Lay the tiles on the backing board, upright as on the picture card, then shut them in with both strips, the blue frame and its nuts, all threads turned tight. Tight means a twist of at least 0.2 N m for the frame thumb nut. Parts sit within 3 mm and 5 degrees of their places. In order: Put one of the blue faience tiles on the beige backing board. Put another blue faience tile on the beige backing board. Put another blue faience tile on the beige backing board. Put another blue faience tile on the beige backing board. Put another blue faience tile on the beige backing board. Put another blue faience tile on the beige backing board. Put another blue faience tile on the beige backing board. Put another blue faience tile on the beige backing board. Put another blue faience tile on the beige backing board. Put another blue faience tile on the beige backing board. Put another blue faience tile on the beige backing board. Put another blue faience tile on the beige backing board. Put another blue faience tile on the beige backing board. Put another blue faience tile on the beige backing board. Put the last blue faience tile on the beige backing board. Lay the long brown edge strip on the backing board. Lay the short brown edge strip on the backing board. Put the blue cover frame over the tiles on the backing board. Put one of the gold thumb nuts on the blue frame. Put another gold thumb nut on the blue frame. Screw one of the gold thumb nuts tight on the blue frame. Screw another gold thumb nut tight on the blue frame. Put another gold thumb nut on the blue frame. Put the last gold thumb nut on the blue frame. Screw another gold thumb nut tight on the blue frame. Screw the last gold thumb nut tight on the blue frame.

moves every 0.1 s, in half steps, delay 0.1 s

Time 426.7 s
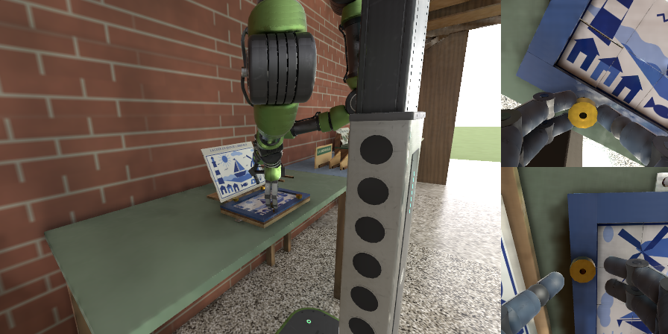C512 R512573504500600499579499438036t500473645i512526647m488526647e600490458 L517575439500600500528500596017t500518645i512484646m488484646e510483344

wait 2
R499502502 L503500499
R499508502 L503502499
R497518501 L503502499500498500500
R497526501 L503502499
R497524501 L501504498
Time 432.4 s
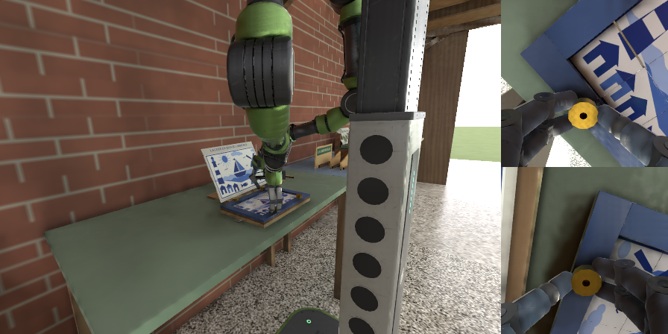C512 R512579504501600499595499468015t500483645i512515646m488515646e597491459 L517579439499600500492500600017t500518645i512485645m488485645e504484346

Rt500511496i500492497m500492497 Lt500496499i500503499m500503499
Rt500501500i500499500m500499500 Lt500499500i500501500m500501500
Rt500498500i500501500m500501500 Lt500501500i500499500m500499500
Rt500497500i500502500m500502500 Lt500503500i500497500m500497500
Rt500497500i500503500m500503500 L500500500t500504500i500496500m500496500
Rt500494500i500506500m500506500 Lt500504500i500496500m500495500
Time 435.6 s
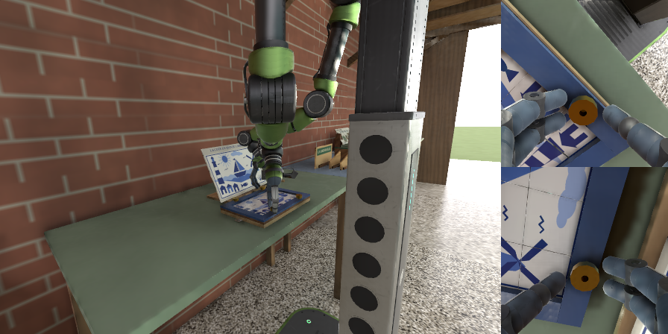C512 R512577504500600499404500530034t500474646i512525647m488524646e567489474 L518578438500600502509502400033t500526645i512476647m488476647e511491374

R503500499500368500500 L502500501498368499500
R500498500500368500500 L503500499500366500500
R500498500502366501500 L503498497500366500500
R501498498501366503500 L503498499502368501500
R503500499501368503500 L500500500502368501500
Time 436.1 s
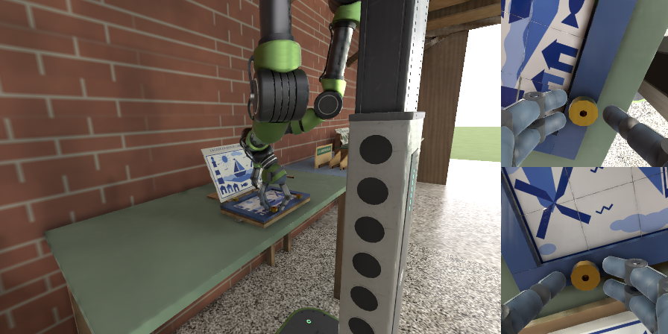C512 R512578505501600499427500431034t500474646i512525647m488524646e576491468 L518578439499600499592500460033t500526645i512476647m488476647e514490367

R503500499499368502500t500502500i500499500m500499500 L500502500502368501500t500499500i500502500m500502500
R500502500499368502500t500506500i500490500m500490500 L501502498502368501500t500491500i500506500m500505500
R500504500499368502500 L500502500502368501500t500490500
R500502500501384504500t500506500i500495500m500495500 L500502500504384501500t500496500i500506500m500505500
R501502498501406504500t500506500i500496500m500496500 L500502500504406501500t500499500i500506500m500505500
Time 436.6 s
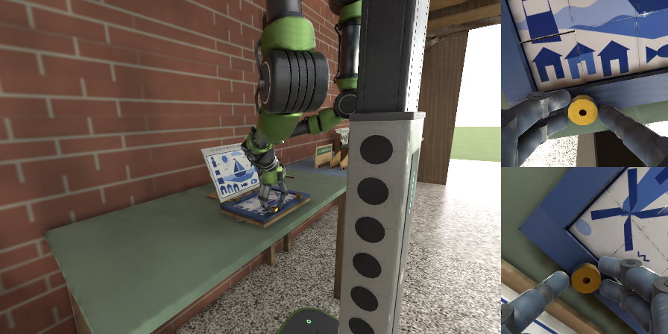C512 R512578505502600499525498403023t500478646i512519647m488518647e592491463 L518578439500600498580501560023t500520645i512480647m488479647e517486352

R499500497499424504500t500507497i500495498m500495498 L499502497503424503500t500501500i500501500m500505500
R498502499499434504500t500515493i500488495m500487495 L500502500503436503500t500492497i500506497m500505498
R500502500499472504500t500520490i500485494m500483493 L500502500501474503500t500481492i500513494m500511495
R502500501499518502500t500515493i500489496m500488495 L502500501502518501500t500479491m500511495
R502498501499552502500t500513495i500490497m500488496 L501500498500552500500i500513495m500512495
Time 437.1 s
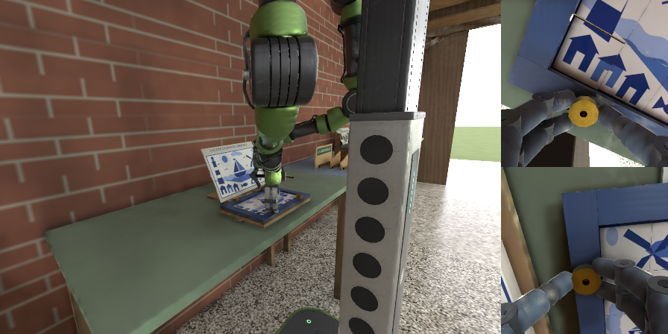C512 R512578505501600500574499433016t500483644i512515646m488516646e597491460 L518579439500600499534501594018t500519645i512483646m488484646e511484346

R502498501502568501500 L501498498502568501500t500477489i500517493m500514494
R501500498502590501500t500514494i500490496m500487495 L501498498500590500500t500474487i500520492m500517493
R503500499503612499500 L501498498500614500500t500473486i500521491
R502498501501626498500 L500498500501630498500
R502498501503632499500t500516493i500490496 L500498500501634498500
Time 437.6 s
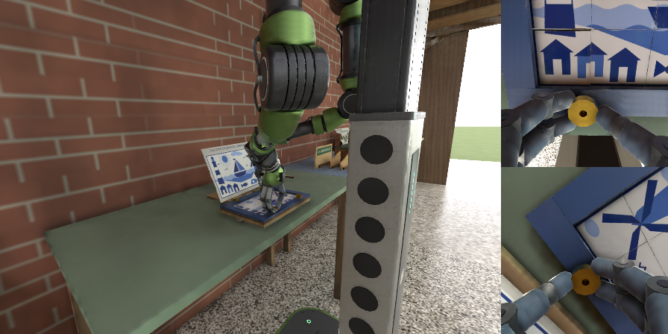C512 R512579504500600499524499403015t500482644i512514645m488515646e592491463 L518579438499600499580501561016t500517644i512483646m488486645e516486351

R500498500503634499500t500519492i500487495m500485494 L500498500501634498500i500522491
R500498500501634498500t500521491i500485494m500482493 L500498500499636497500
R500498500501632498500t500522489i500484493m500481492 L502498501498636499500
R501498498501632498500 L502496501498636499500
R501498498501632498500t500521490 L501496503498636499500
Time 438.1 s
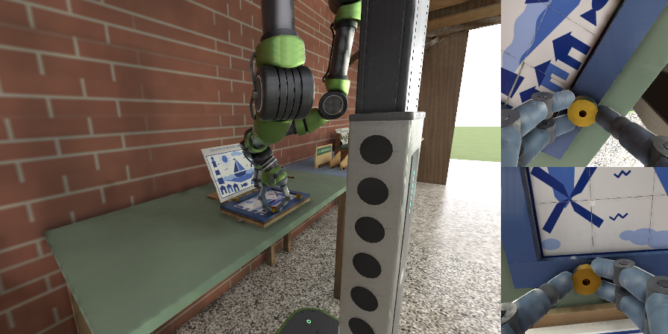C512 R512579504500600500427500431015t500483644i512514645m488515646e576491468 L518579438499600501592501460015t500517644i512483646m488486645e514490366

R501498498498634499500 L502496501496636499500
R500498500498634499500 L502496501500634500500
R500498500498634499500 L502496501502634501500
R500498500498634499500 L504496501500634500500
R500498500500634500500 L504496501495636503500
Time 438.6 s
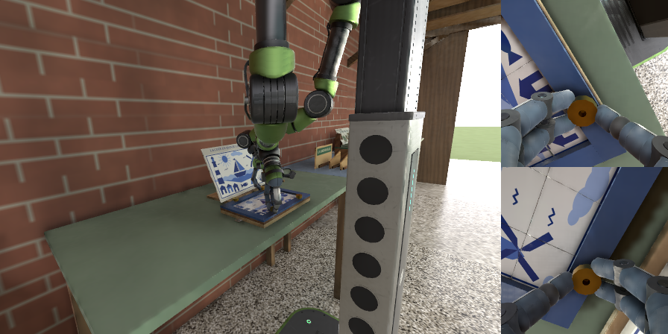C512 R512579504500600500404500529015t500483644i512514645m488515646e567489474 L517579438500600503511503401015t500517644i512483646m488486645e511491374

R500498500500634500500 L504496501495636503500
R500498500500634500500 L504496501495636503500
R500498500499634502500 L504496499497634501500
R500498500499634502500 L504496499497634501500
R500498500499634502500 L504496499499636502500
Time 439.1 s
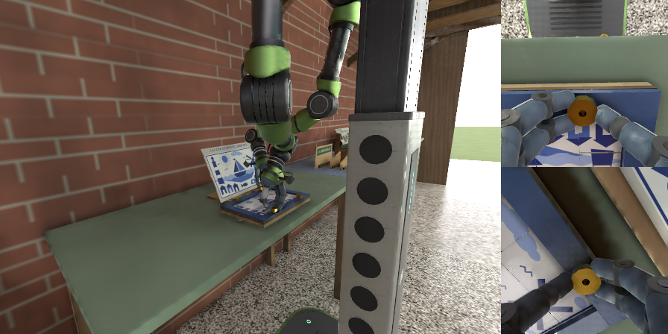C512 R512579504502600500478500598015t500483644i512514645m488515646e573490474 L517579439501600501418501442015t500517644i512483646m488486645e508491372

R500498500501634503500 L503496499499636502500
R500496500501636503500 L503496497499636502500
R500496500501636503500 L503496497501634503500t500475488i500523490
R502498501501636503500 L503496497502634501500
R502498501503632503500t500518492i500487495m500485494 L503496497502632501500t500479491i500519493m500513495
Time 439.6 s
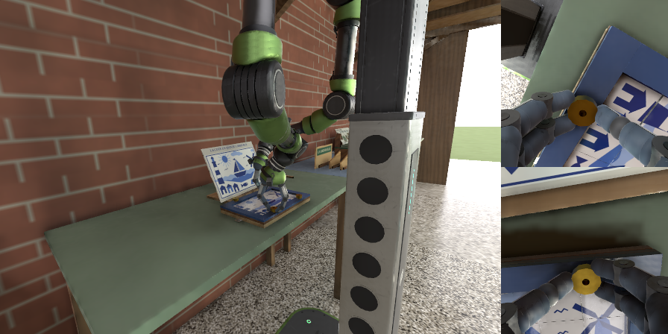C512 R512579504503600499575499567015t500483644i512514645m488515646e586492465 L517579439501600499410501543015t500517644i512483646m488486645e501488360

R502496501503616503500t500507497i500495498m500494498 L501496496502616501500t500492497i500507498m500505498
R502496501503596503500t500499500i500501500m500501500 L501498496502596501500t500501500i500499500m500499500
R502498501503582503500t500498500i500502500m500502500 L501498496502582501500t500502500i500498500m500498500
R500498500503566503500t500498500i500504500m500504500 L501498498502568501500t500502500i500497500m500496500
R498496499503540503500t500497500i500504500m500504500 L498498499504542501500t500503500i500496500m500495500
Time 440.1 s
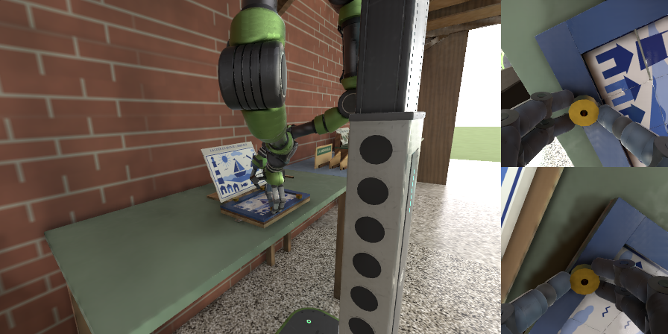C512 R512579504502600498599498486019t500480644i512515645m488516646e595491459 L518579439501600499474501597020t500520644i512481647m488485645e502484348

Rt500495500i500508500m500507500
Rt500495501i500507501 Li500497500
Rt500498501i500505501m500504501 Lt500501500i500497500m500496501
Rm500502501 Lt500502501m500496501
R502500501500490500500 L502498501498490499500t500502501
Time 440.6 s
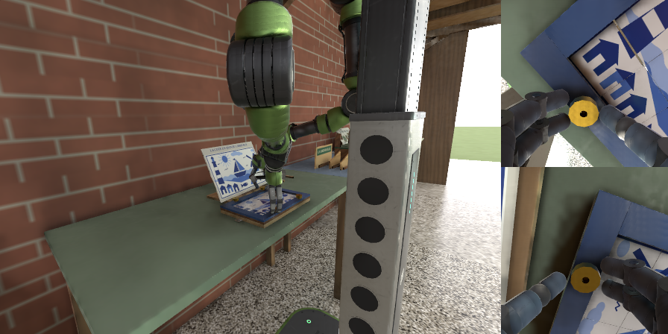C512 R512578504501600499595499469032t500474645i512524646m488523646e597491458 L518579439500600500492500600027t500522644i512477647m488480646e504483346

R502498501500466500500 L501498498498466499500t500502501
R501498498500444500500 L500496500500444500500t500502500m500498500
R498496499499430502500t500499500 L500496500501430503500
R500496500499412502500 L499496502501412503500t500501500
R500494500499390502500 L500496500500390500500
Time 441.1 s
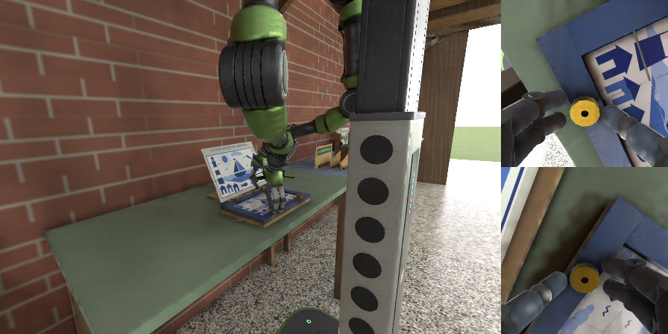C512 R512578504501600500600499498032t500475645i512524646m488524647e595491459 L518578439500600499464501593032t500525645i512476647m488476646e500484349

R501494498499374502500 L501494503500374500500
R500496500497368501500 L502496501499368502500
R500498500498368499500 L503498499499366502500
R502498501498368499500 L501500498497366501500
R503498499498366499500 L501500498498366499500
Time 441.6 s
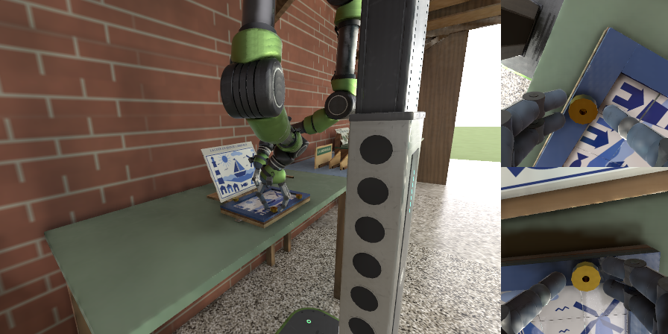C512 R512578504500600500560500580033t500474645i512524646m488524647e584491466 L517578439500600501403500524033t500526645i512476647m488475646e501488362

R503498499499366497500 L503500497498368499500
R503498499499366497500 L503498497498368499500
R503498499499368497500 L503498497496368499500
R503498499499368497500 L503498497499366497500
R503498499501368498500 L503500497503366497500
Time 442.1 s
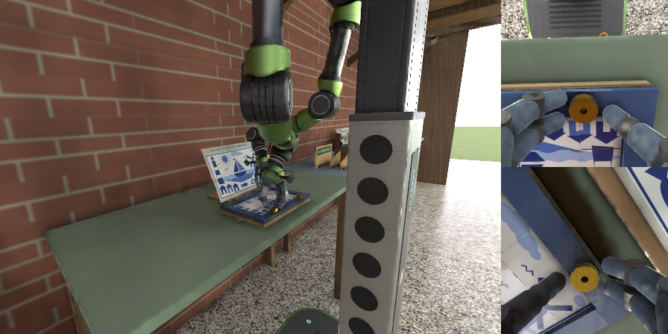C512 R512577504499600500459500591033t500474645i512524646m488524647e571490475 L517577439500600501431501427033t500526645i512476647m488475646e509491373

R503498499501366498500 L503500497503368499500
R503498499501366498500 L503498497496368499500
R503500499500368500500 L503498499494368498500
R503500499500368500500 L502498501497368497500
R502498501500368500500 L502500501500368500500
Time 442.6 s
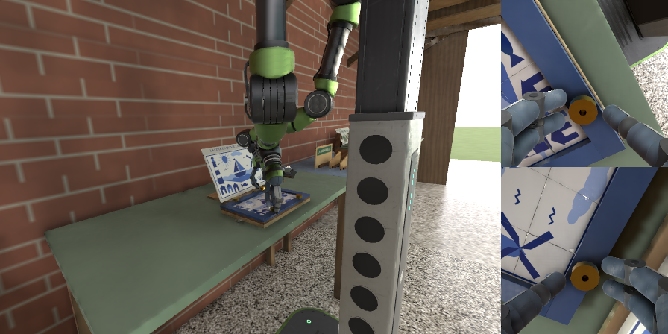C512 R512578504500600499400500509033t500474645i512524646m488524647e568489473 L518577438499600500530501405033t500526645i512476647m488475646e511491374

R502498501500368500500 L503500499500368500500
R500498500502368501500 L503500497500368500500
R501498498502368501500 L501498498503368499500
R501500498501366503500 L500500500502366501500
R503502499499366502500t500502500i500499500m500498500 L500502500502366501500t500499500i500502500m500501500
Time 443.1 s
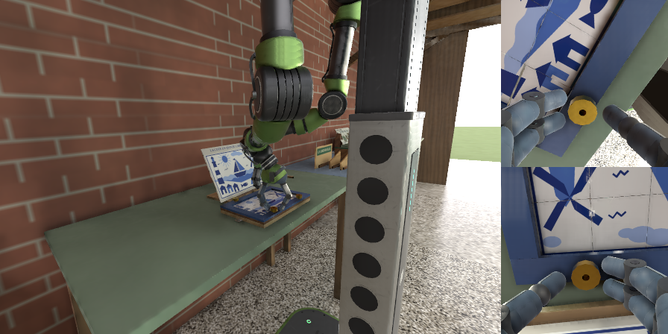C512 R512577505501600499443500418033t500474645i512524646m488524647e579491467 L518578439500600499598500479033t500526645i512476647m488475646e515489364

R503502499499368502500t500510500i500491500m500494500 L501502498502368501500t500490500i500505500m500509500
R500502500499368502500t500510500 L501502498502370501500m500510500
R498502499501384504500t500505500i500496500m500494500 L500502500504384501500t500495500i500505500m500504500
R498502499501406504500t500500499i500496500m500494500 L500502500503406503500t500501500i500505500m500505500
R499502497499424504500t500507497i500496498m500495498 L498502499503424503500i500505500
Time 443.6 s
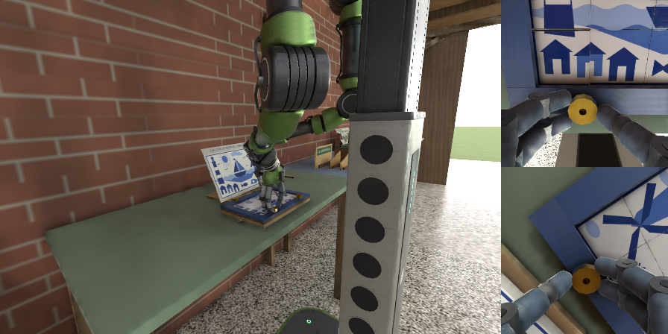C512 R512578505502600499542498409020t500481646i512518647m488519647e594491462 L518578439501600498567501574020t500519646i512480647m488483647e516485349

R499502497497434503500t500515494i500490496m500491496 L498502499501436503500t500491497i500505498m500506498
R500502500499472504500t500522491i500485494m500486494 L500502500502472501500t500480492i500513495m500513495
R502500501499520502500t500523490i500484494m500485494 L502500501502518501500t500475489i500514494m500515494
R503498499499552502500t500517492i500487495m500488495 L503500499501552503500t500480491i500513495m500513495
R503498499500568500500t500515494i500489496m500489496 L503498499502570501500t500479491i500515494m500514494
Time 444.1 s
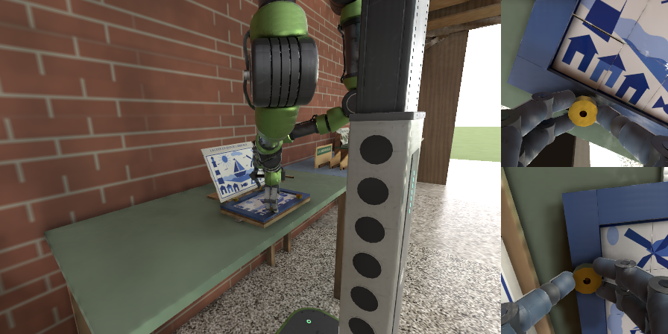C512 R512578505501600499571499429015t500484644i512516646m488516646e597491460 L518579439500600499538501593016t500517645i512483646m488485646e512484346

R503500499500590500500t500517492i500487495m500487495 L501498498500592500500t500478490i500516493m500515493
R503500499503612499500t500515494i500489496m500489496 L501498498500612500500t500481492i500514495m500513495
R503498499503628499500t500518492i500487495m500488495 L501498498501628498500t500479491i500515494m500514494
R503498499503632499500t500520491i500486494m500486494 L501498498501634498500
R503500499501634498500i500485494m500485494 L501498498501636498500
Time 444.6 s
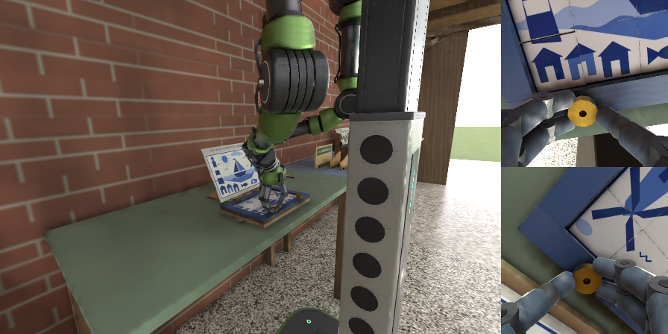C512 R512578505500600499504499400015t500484644i512516646m488516646e589491464 L518579439499600500590501543016t500517645i512483646m488486646e517487354

R501498498501634498500t500521491 L500498500498636499500
R501498498501634498500i500484494m500484494 L500498500498634499500
R501498498501632498500 L500498500498634499500
R501498498499632497500 L500498500498634499500
R499498497499634497500 L500498500497636501500
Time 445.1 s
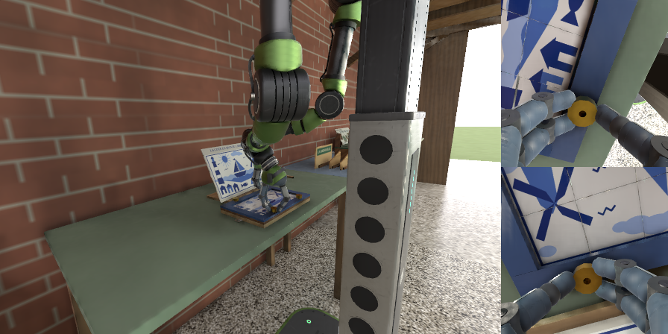C512 R512579505499600500415500448015t500484644i512516646m488516646e574491469 L518579438500600501581501442016t500517645i512483646m488485646e513490368

R499498497499634497500 L500498500499636502500
R498498499498634499500 L500498500504634501500
R498498499498632499500t500520491i500485494m500485494 L502498501500634500500
R498498499500634500500 L502498501497634503500
R498498499500634500500 L502498501494636504500
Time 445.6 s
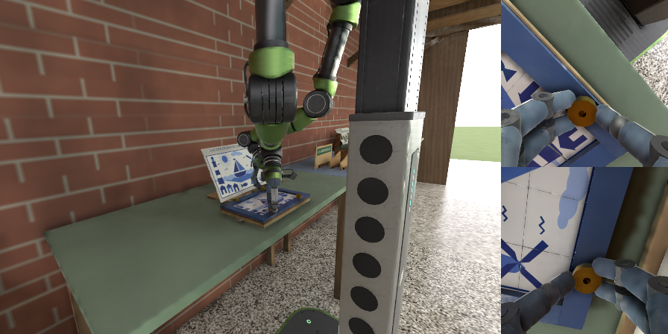C512 R512579504501600500413501549015t500484644i512515646m488516646e567489475 L517579438501600503489503401015t500517645i512483646m488485646e510491374

R500498500499634502500 L502498501497636503500
R499498502499634502500 L502496501497634501500
R499498502499634502500 L502496501499634502500
R499498502501634503500 L502498501499636502500
R499498502501636503500 L502498501501636503500
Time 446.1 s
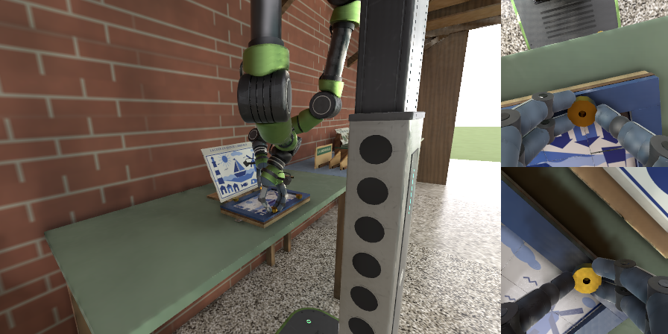C512 R512579504502600500499500600015t500484645i512515646m488516646e575491473 L517579438501600500408501460015t500517645i512483646m488485646e507490370

R499498502501636503500 L504498501502636501500
R501498503501636503500 L504496499502634501500
R501498503501634503500 L503496499502634501500
R502498501503632503500t500515494i500488496m500489496 L503498499502632501500t500484494i500512496m500511496
R502498501503616503500t500506498i500495499m500496499 L503496499501616503500t500494498i500505499m500504499
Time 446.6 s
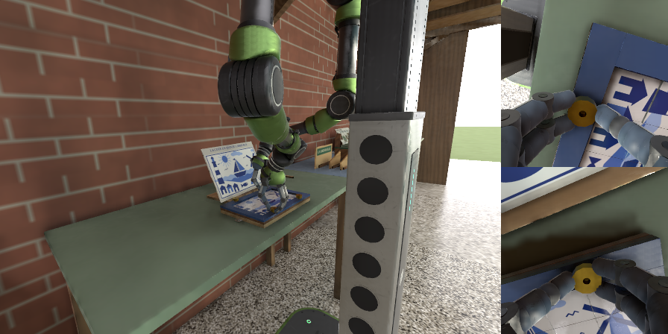C512 R512579504502600499587499549015t500484644i512515646m488516646e589491463 L517579439501600499421501561015t500517645i512483646m488485646e500487357

R504498501503596503500t500499500i500501500m500501500 L503496497502596501500t500501500i500499500m500499500
R504498501501580503500t500498500i500502500m500502500 L503498497502582501500t500502500i500498500m500498500
R502498501501566503500t500498500i500504500m500503500 L502498501504568499500t500502500i500497500m500496500
R500498500504540501500t500497500i500505500m500504500 L500498500504542501500t500503500i500496500m500495500
Rt500495500i500507500m500506500 Lt500505500i500495500m500493500
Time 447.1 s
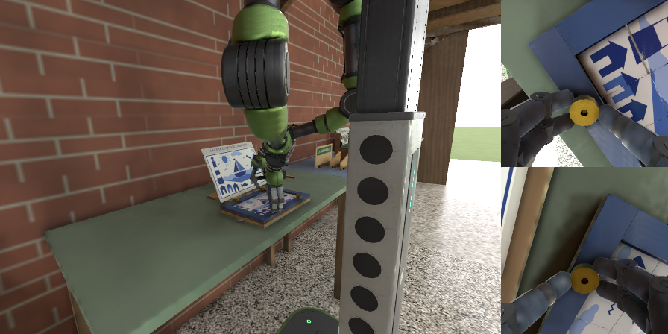C512 R512579504501600498597498476021t500480645i512517646m488518646e596491458 L518579439500600499485501599021t500520645i512481646m488483646e503484347

R500498500502504501500t500495500 Lt500505500
Rm500504500 Lt500503500i500497500
Rt500499500 Lm500498501
R500500500500490500500 L502500501500490500500
R500498500500466500500 L501500498500466500500i500499500
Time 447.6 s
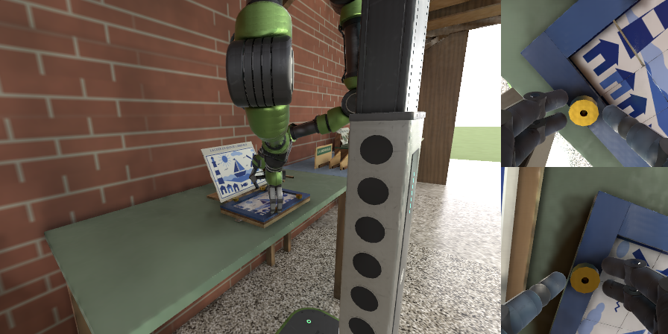C512 R512578504501600500595499469033t500474645i512524646m488524646e597491458 L518578439500600500492500600032t500525645i512476646m488476646e503484346

R500498500500444500500 L500498500500444500500
R500496500499430502500 L499496502500430500500
R500496500497412501500 L499496502500412500500
R501496498497390501500 L500496500500390500500
R500496500497374501500 L502496501502374501500
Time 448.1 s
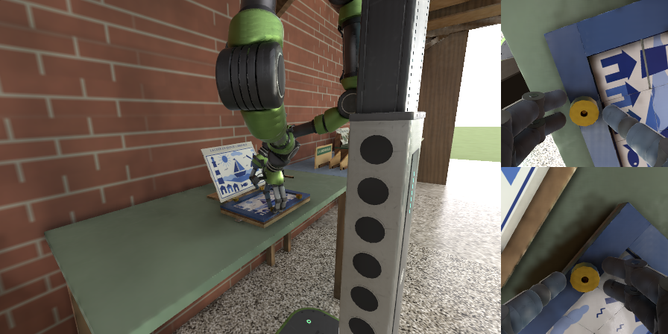C512 R512578504501600500599499512033t500475645i512524646m488524646e594491459 L517578438500600499451501587033t500525645i512476646m488476647e500485351

R500496500497368501500 L502496501499368502500
R500498500497368501500 L500498500499368502500
R501498498497368501500 L501498498497366501500
R503498499498366499500 L501500496497366501500
R503498499499366497500 L503500497496366499500
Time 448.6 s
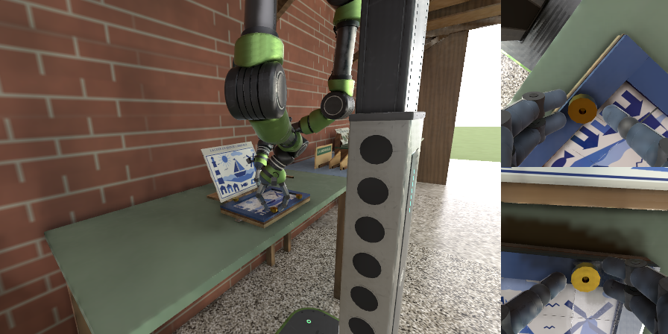C512 R512578504500600500542500591033t500475645i512524646m488524646e581491469 L517578439500600501400500503033t500525645i512476646m488476647e503489364

R503498499499366497500 L503500497498368499500
R503498499499368497500 L503498497498368499500
R504498499501368498500 L503498497499368497500
R503498499501368498500 L503498497501368496500
R503498499501366498500 L503500497501368498500
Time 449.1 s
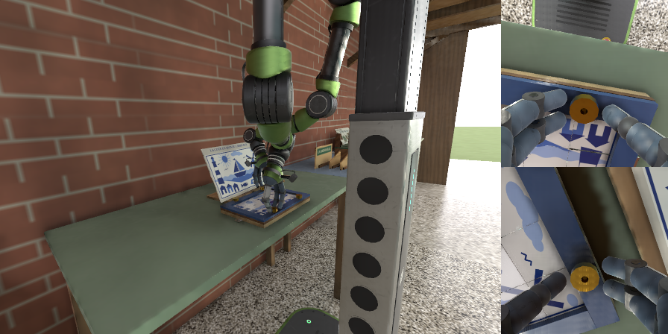C512 R512578504500600500441500581033t500475645i512524646m488524646e569490475 L517578438500600501448501414033t500525645i512476646m488476647e509491374

R503498499500366500500 L503500499498366499500
R503500499500368500500 L503498499496366499500
R503500499500368500500 L503498499498368499500
R500498500501368498500 L503498499498368499500
R502498501501366498500 L503500499500368500500
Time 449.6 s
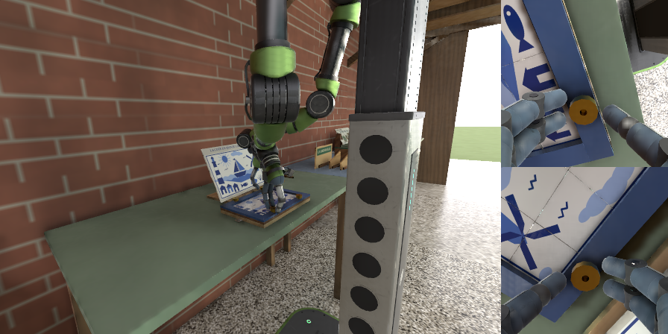C512 R512578504500600499401499488033t500475645i512524646m488524646e569490472 L518578438499600500550501413033t500525645i512476646m488476647e512491373

R500498500500366500500 L503500499501368498500
R503500499499368502500 L501500498503368499500
R503500499501368503500 L500500500502368501500
R501500498501368503500t500501500m500499500 L500502500502368501500t500498500i500501500m500502500
R501502498499368502500t500510500i500491500m500491500 L502502501502368501500t500495500i500510500m500506500
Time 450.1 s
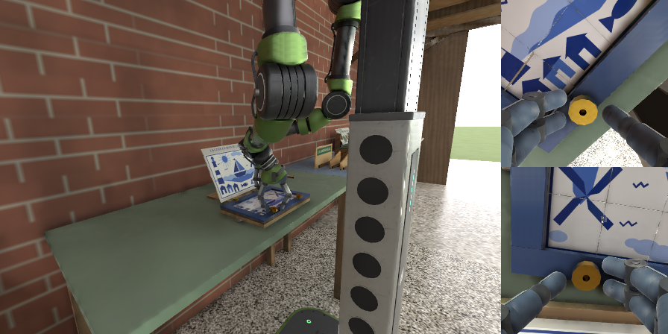C512 R512578505501600499462499407033t500475645i512524646m488524646e582491466 L518578439500600499600500501033t500525645i512476646m488476647e516489361

R501502498499368504500t500505499i500497500m500497500 L501502498502368501500
R500502500499384504500t500501500i500501500m500500501 L501502498502384501500t500495500i500505500m500506500
R498502499501406504500t500499500i500496500m500496500 L501502498504406501500t500495500m500506500
R499502497501424504500t500499500i500496500 L500502500503424503500t500495500i500499500
R501502498499434504500i500496501 L500502500501434503500t500494498i500507498m500505498
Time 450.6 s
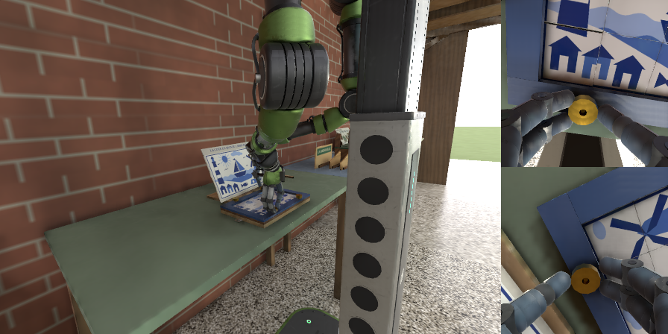C512 R512578505502600499559498420024t500478645i512520646m488519647e596491461 L518578439501600499551501586020t500519646i512482647m488483647e513484347

R502500501499472502500i500496500m500497500 L500500500501472503500t500485493i500516495m500512495
R501500503499518502500t500509497i500495498m500494498 L500500500502520501500t500483492i500517494m500513494
R499498502501552503500t500520492i500486494m500485494 L500500500502554501500t500486494i500513495m500510496
R499498502502568501500t500526488i500482492m500480491 L502498501502568501500i500512496
R502498501500590500500t500519491i500486494m500483493 L502498501500590500500t500484493i500513495m500510496
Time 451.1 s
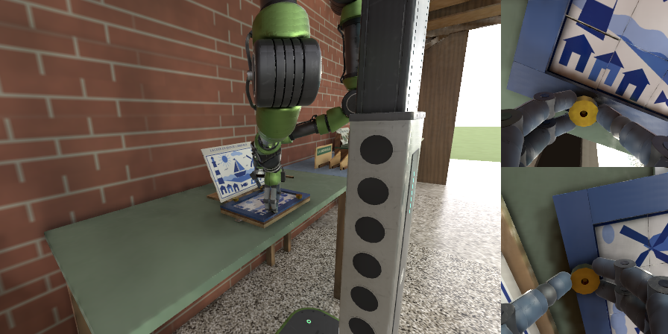C512 R512579504501600499564499423017t500482644i512515645m488516646e597491460 L518579439500600499546501589016t500518645i512485646m488486646e513484347

R502498501501612498500t500519492i500485494m500483493 L502498501500612500500t500483493i500515495m500512496
R502498501503626499500t500518493i500486495 L502498501501628498500t500485494i500513495m500510496
R503498499503632499500t500519492i500485494m500482493 L503498499501634498500t500483493i500515495m500512496
R503498499503632499500t500521490i500483493m500480492 L502498501499634497500t500482493i500516494m500512495
R503498499501634498500t500523489i500481492m500479491 L502498501498634499500
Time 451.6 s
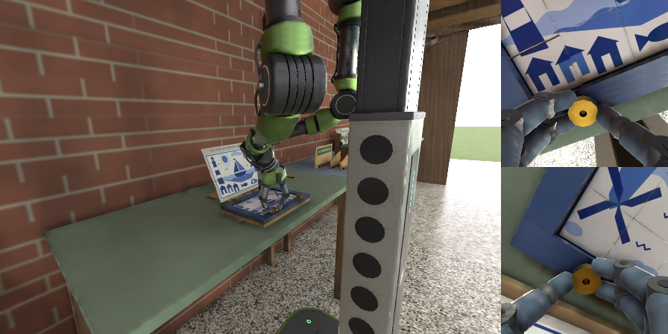C512 R512579505500600499483499402015t500483644i512515645m488515646e586491465 L518579438499600500597501522015t500517645i512484646m488486646e517488357

R503498499501634498500t500524488m500478490 L502498501498634499500t500483493
R501498498501634498500m500479491 L500498500498634499500t500484493
R501498498499632497500t500523489i500482492 L500498500498634499500
R501496498499632497500 L502498501498634499500
R501496498498632499500 L503498499499634502500
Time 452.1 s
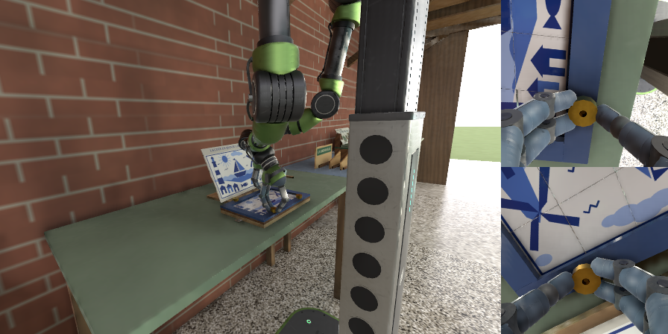C512 R512579504500600500406500467014t500483644i512514645m488515646e571490471 L518579438500600501567501426015t500517645i512484647m488486646e512491371

R501498498498634499500 L503498499501634503500
R501498498500634500500 L503498499501636503500
R501496498500634500500 L502498501497636501500
R501496498500634500500t500522490i500483493m500481492 L502498501495634503500
R500498500497634501500 L502498501497634503500
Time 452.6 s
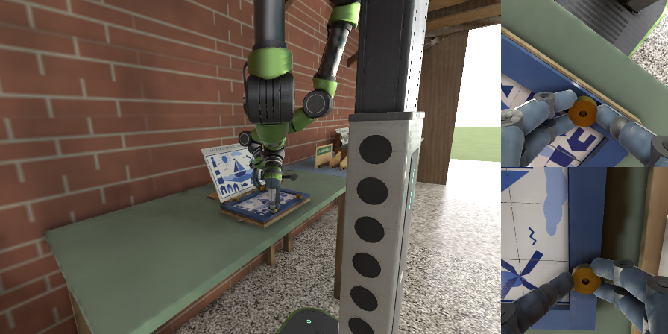C512 R512579504501600501425500566014t500483644i512514645m488515646e568489475 L517579438501600502468502405015t500517645i512484647m488486646e510491375

R500498500499634502500 L502498501499634504500
R500496500499634502500 L502498501499636502500
R500496500501634503500 L503498499499636502500
R500498500501636503500 L503498499502636501500
R500498500501636503500 L503498499502634501500
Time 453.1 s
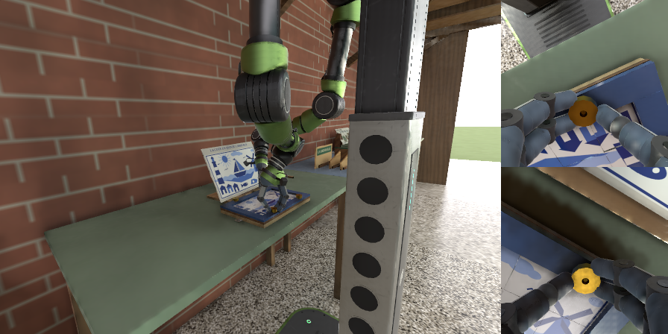C512 R512579504502600500520500598015t500483644i512514645m488514646e577491472 L517579439501600499402501481015t500518645i512485646m488486646e505490368

R500496500501636503500 L503498499502634501500
R500496500501634503500 L503498499502634501500
R502496501503632503500t500518493i500487495m500485494 L503498499502632501500t500486495i500512495m500509497
R502496501503616503500t500507498i500495498m500494498 L503496499504616501500t500495498i500505498m500503499
R502496501503596503500t500499500i500501500m500501500 L501498498504596499500t500501500i500499500m500499500
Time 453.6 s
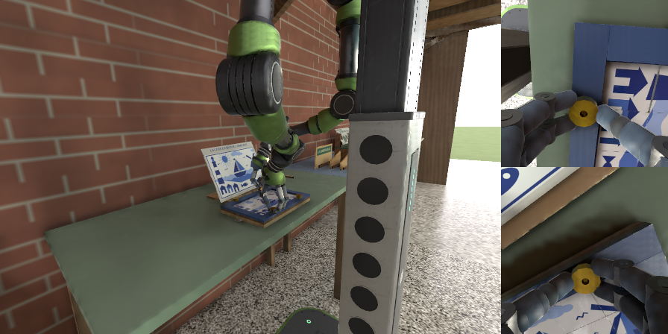C512 R512579504503600499595498530015t500483644i512514645m488514646e591491461 L518579439501600498435502576015t500518645i512485646m488486646e499486354

R502498501503582503500t500498500i500502500m500502500 L501498498503582499500t500502500i500498500m500498500
R500498500503566503500t500498500i500503500m500503500 L500498500502566501500t500502500i500497500m500496500
R500498500503540503500t500497500i500504500m500504500 L501498503504540501500t500503500i500496500m500496500
Rt500495500i500508500m500507500 Lt500506500i500493500m500492500
Rt500494500 L500498500503506499500m500492500
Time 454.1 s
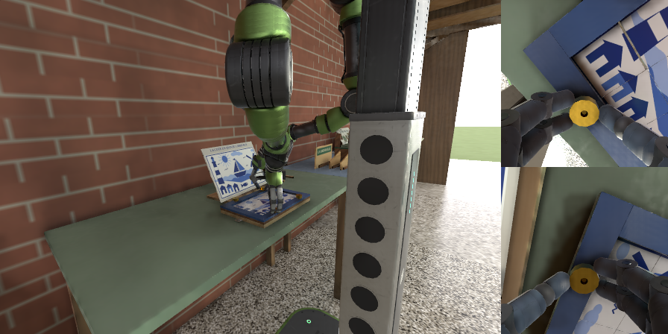C512 R512579504501600499596499471022t500478645i512517646m488518646e597491458 L518579439499600499490501600023t500521645i512482647m488482646e503484347

Rt500497501i500505501m500505500 L500498500t500502500m500494500
Lm500498500
R500498500
hold
L503500499500498500500
R501498498500480500500 L503500499498478499500
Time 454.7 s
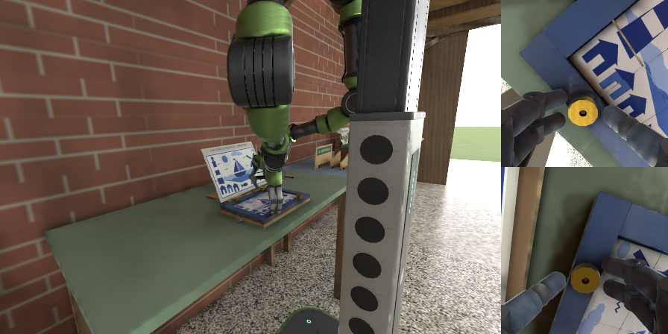C512 R512579504501600499595499469033t500474646i512524647m488524646e597491458 L518579439500600500493500600033t500525645i512476647m488476646e504483346

R501498498500454500500 L501498498498454499500
R500496500500434500500 L499496502500434500500
R500496500499422502500 L499496502501422503500
R500496500497402501500 L499496502501400503500
R501496498497382501500 L500494500501382503500
